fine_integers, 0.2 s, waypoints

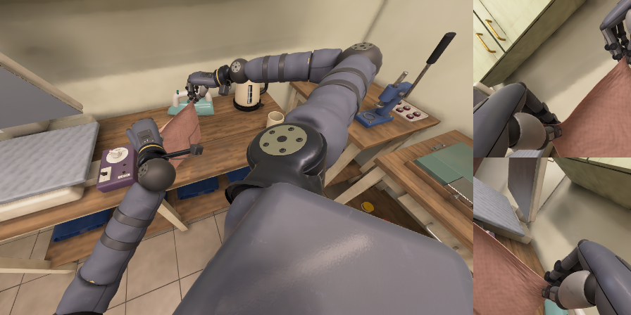R 475 -499 257, 48 11 -87, 85 19 50, 0, tips 13 38 125, 23 48 125, 3 52 128, -12 47 122, -28 49 110. L 475 -287 256, 58 -40 -71, -58 41 -71, 0, tips 15 -42 125, 19 -51 126, 4 -46 124, -12 -47 122, -28 -49 109. Camera 82 -67 617, 25 -54 -80, -91 -42 0
47544,-49906,25722,17282,21535,5734,0,1339,3816,12539,2282,4792,12494,308,5166,12761,-1228,4739,12185,-2790,4864,10956,47512,-28709,25594,-12009,23217,-9559,0,1503,-4227,12464,1862,-5116,12570,417,-4621,12428,-1248,-4679,12196,-2767,-4927,10873

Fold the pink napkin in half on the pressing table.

47867,-49901,25296,17276,21536,5738,0,1739,6517,11461,2003,3755,12060,457,4081,12203,-1228,4735,12186,-2783,4862,10956,47821,-28699,25161,-12078,23317,-9457,0,1735,-6451,11494,1938,-3545,11966,459,-4237,12235,-1248,-4673,12197,-2748,-5011,10870
